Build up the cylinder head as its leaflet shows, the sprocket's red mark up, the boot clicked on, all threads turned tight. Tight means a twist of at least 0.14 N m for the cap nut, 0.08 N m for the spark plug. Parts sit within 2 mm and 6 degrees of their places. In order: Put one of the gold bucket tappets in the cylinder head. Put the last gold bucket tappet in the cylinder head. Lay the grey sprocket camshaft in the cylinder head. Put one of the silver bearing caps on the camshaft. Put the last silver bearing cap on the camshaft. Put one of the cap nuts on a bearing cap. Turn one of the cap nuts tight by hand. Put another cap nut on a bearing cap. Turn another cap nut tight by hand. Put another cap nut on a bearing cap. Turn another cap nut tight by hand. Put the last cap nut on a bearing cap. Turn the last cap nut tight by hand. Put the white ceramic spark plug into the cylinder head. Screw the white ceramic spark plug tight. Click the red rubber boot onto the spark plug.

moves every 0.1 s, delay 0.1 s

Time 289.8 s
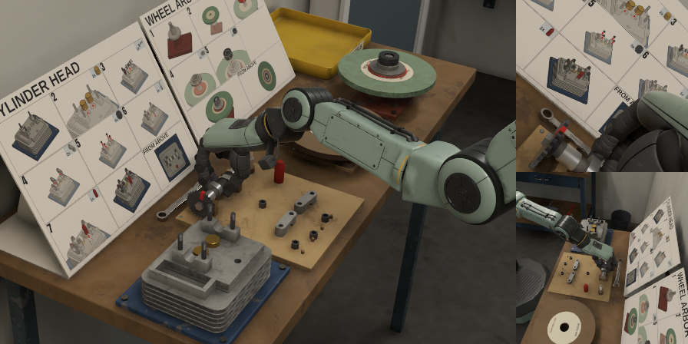C533 R494720576489598516413483547014t520539649i531571650m509572650r487550571e586659493

R500454497498500497500
R498453488498500496500
R497457477498500496500t503524491r500501499
R497468463498500496500
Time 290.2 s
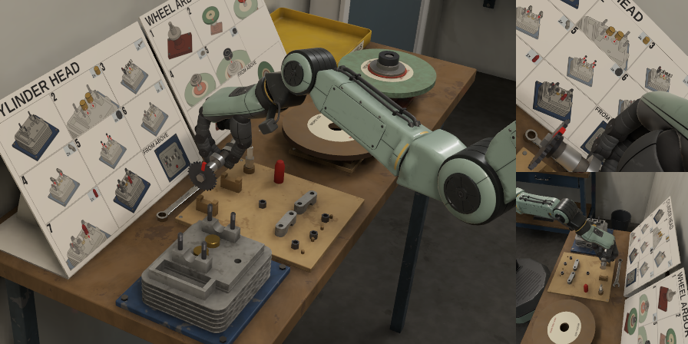C533 R494703573492599514413487547014t520539649i531571650m509571650r487551568e585659492

R498479453498500496500
R498486448498500496500
R497488448497500496500
R497490448497499496500
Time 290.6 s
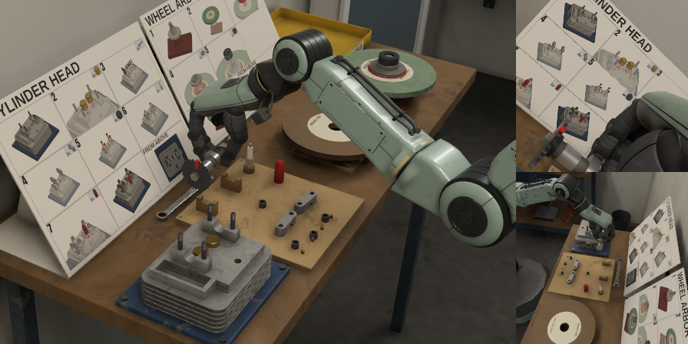C533 R493692554498599512412492547014t520539648i531571650m509571650r487551568e585662483

R497490448497499496500
R497491448497500496500
R497493450498500496500
R498503457498500497500
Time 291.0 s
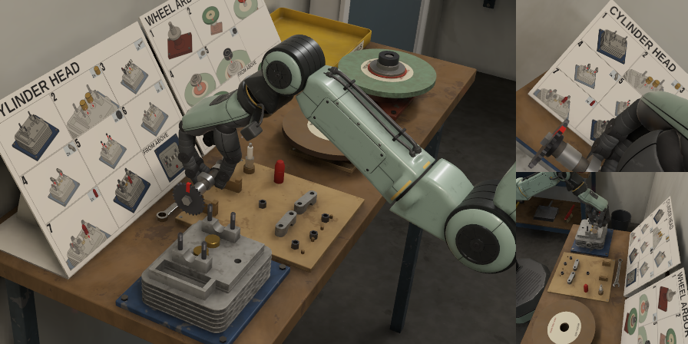C533 R491688532503600508412499547014t520539648i531571650m509571650r487551568e585665474

R499515467498500497500
R499522482498499497500
R499523494498499498500
R500519499
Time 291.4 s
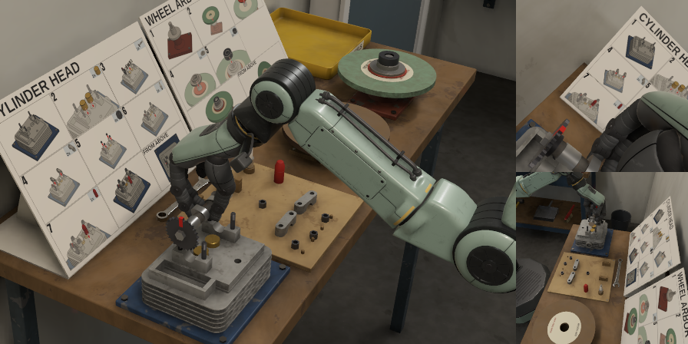C533 R490694517508600506412504547014t520539648i531571650m509571650r487551568e587667468

R500513500
R500506500
hold
hold
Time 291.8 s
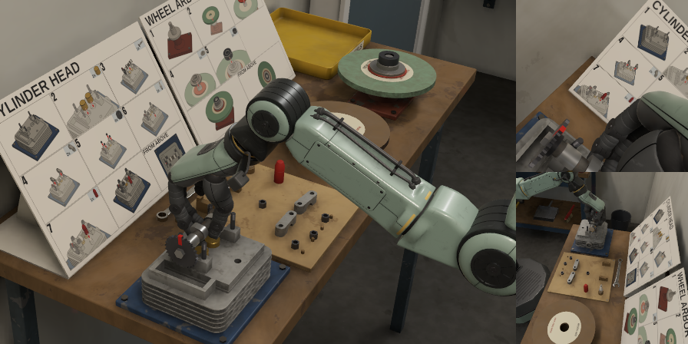C533 R490701517508600505412505547014t520539648i531571650m509571650r487551568e588668468

hold
R501499500499500500500
R502500500498500500500
R502501500498499500500
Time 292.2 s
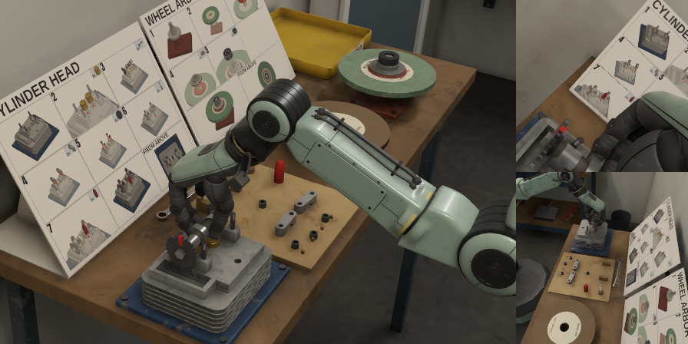C533 R490701517508600504412505547014t520539648i531571650m509571650r487551568e588668468

R501503500
R500504500
R500504500
R500504500
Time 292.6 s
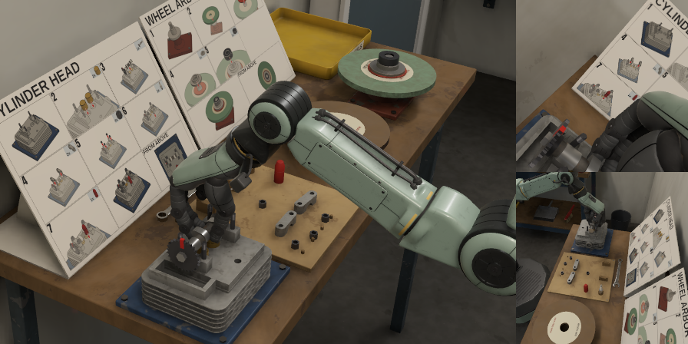C533 R490703517508600503411506546014t520539648i531571650m509571650r487551568e588668468

R501504500
R500504500
R499504500
R499503500
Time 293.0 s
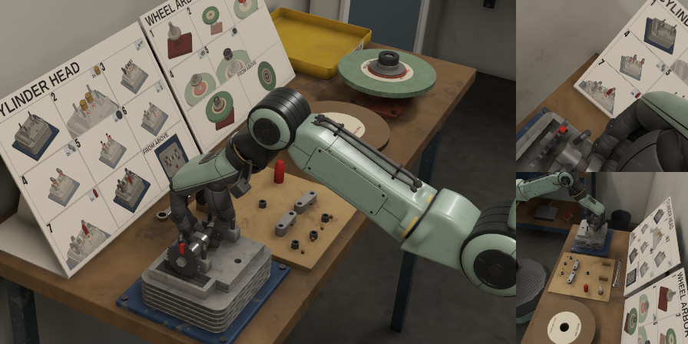C533 R490705517508600503411506546014t520539648i531571650m509571650r487551568e589668468

hold
Rm498489495
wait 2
R500500500t501513496i499494498m500494498
Rt501500500i500500501m501500500
Rt500499500i500501500
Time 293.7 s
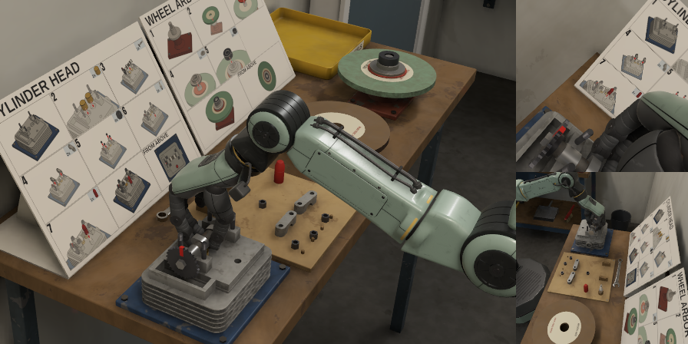C533 R490706517508600503411506546015t520538648i531571650m508571650r487551568e589668468

Rm500501500
Ri500501499
Rt500500499i500501500m500501500
Rt500496500i500505500m500506500r500500501
Rt500492500i500510500m500510500r500498505
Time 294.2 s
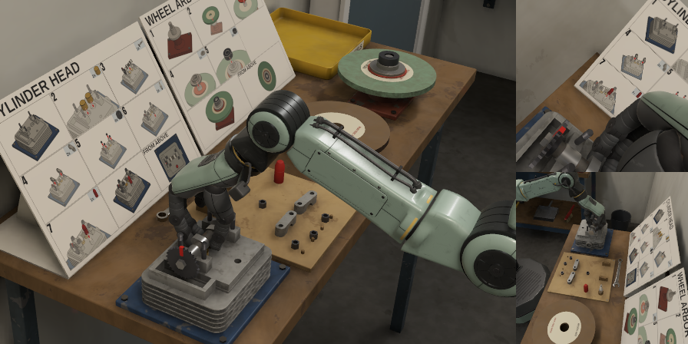C533 R490706517508600503411506546019t520535648i532573650m509573650r487551568e589668468

Rt499489501i499512500m500512500r500499506
Rt499491500i499510500m500510500r500499506
Rt500496500r500499506
Rt500499500r500499505
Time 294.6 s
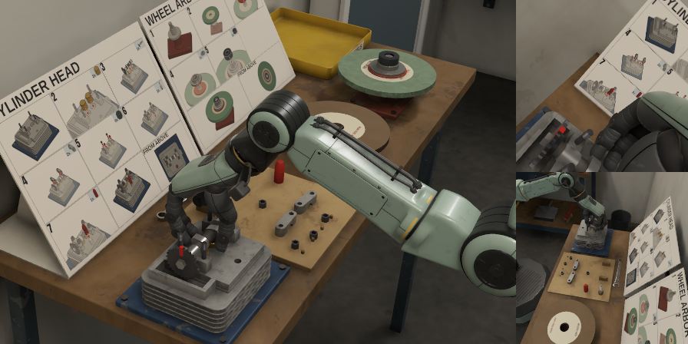C533 R490706517508600503411506546041t519525649i531585650m509585650r487550574e589668468

Rr500499504
hold
hold
hold
R500490500500502500500t500498500i500503500m500503500
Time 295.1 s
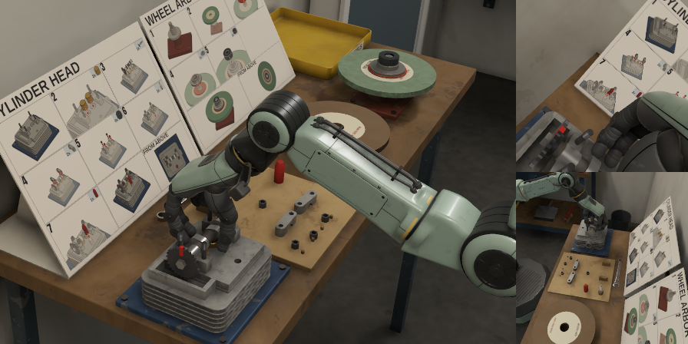C533 R490706517508600503411506546045t519524649i531588650m509588650r487548579e589668468

R501479500500506500500t500494500i500507500m500506500
R501473501500511501500t500491500i500509500m500509500
R502473503500516501500
R507477509500518501500
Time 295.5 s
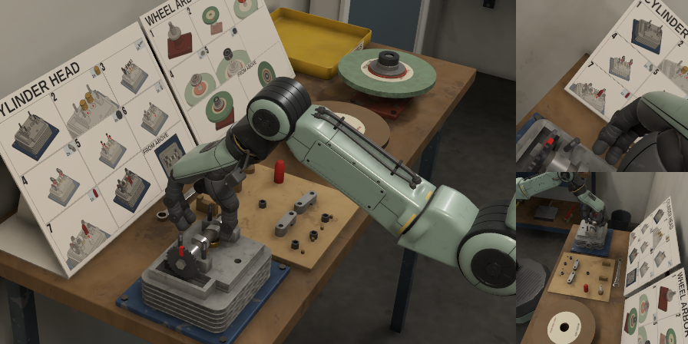C533 R491699517507600502416505554056t519519649i531594650m509594650r487548579e587667468

R512482515500518501500
R516491520500518501500i500501500
R517499522500518501500
R518504522501518500500
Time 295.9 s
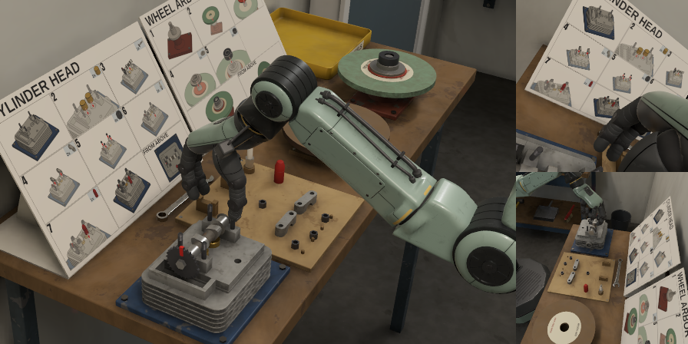C533 R495691523505600500434503575063t519515649i531597650m509598650r487548579e587667468

R518506522501518500500
R518507521501519501500
R518507521501519501500
R518507522501518501500
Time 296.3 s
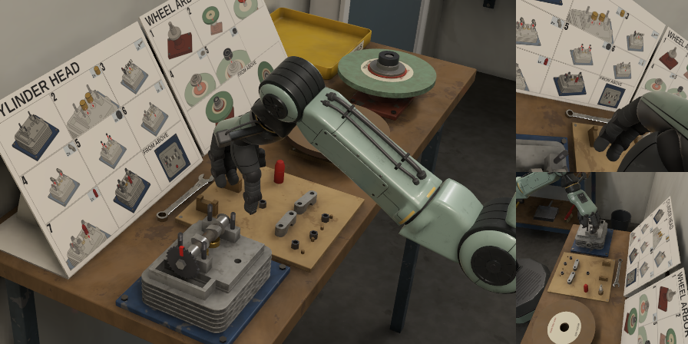C533 R504693532504600499458502591064t519515649i531598650m509598650r487548579e589668469

R517507522501518500500
R517506521501518500500
R517506521502518500500
R518507521502518500500
